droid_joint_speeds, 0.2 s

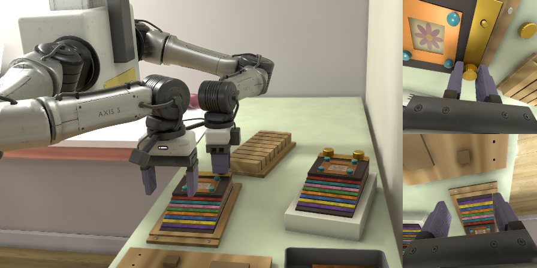R joints 64 86 -68 137 87 -89 -40, 327 -373 145, 0 0 -100, -100 0 0, 70. L joints 73 5 -89 108 74 -94 105, 361 -86 73, 0 0 -100, -5 100 0, 24. Torso joints 380. Base. Camera 610 -1207 524, -24 92 -30, 97 23 -6

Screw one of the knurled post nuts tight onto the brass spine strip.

[0.00, 0.00, 0.00, 0.00, 0.00, 0.00, 0.00, 0.25, 0.14, 0.00, -0.14, 0.00, 0.09, 0.15, -2.03, 1.00, 0.000, 0.000, 0.000, 0.00]
